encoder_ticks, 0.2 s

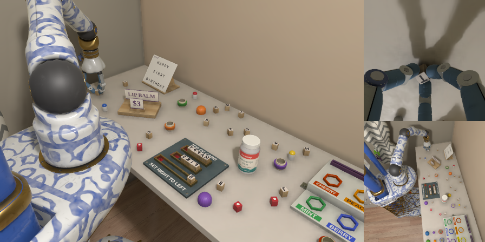R joints -48 63 -24 73 28 50 67, 532 324 755, 0 0 -100, 66 -75 1, 13, tips 0 -16 146, 10 6 145, -13 9 146. Torso joints 506. Base. Camera -340 -463 1361, 75 34 -56, 42 -91 0
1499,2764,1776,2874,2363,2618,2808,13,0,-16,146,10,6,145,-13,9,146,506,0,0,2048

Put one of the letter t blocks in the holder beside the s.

1497,2756,1774,2876,2360,2623,2809,0,0,-11,144,10,5,144,-9,4,144,506,0,0,2048
